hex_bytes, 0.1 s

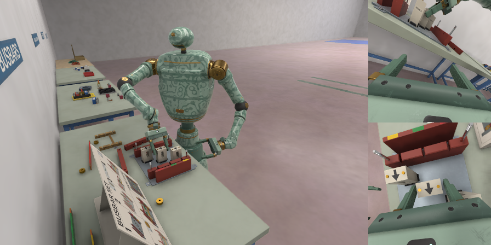R -139 611 928, 26 86 -45, -86 0 -51, 66. L 86 706 1076, -97 7 -25, -26 -33 91, 110. Base. Camera 1532, -1 43 90, 100 2 0

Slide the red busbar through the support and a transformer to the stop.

83D8007A3800800800662800800800800800800000800800800
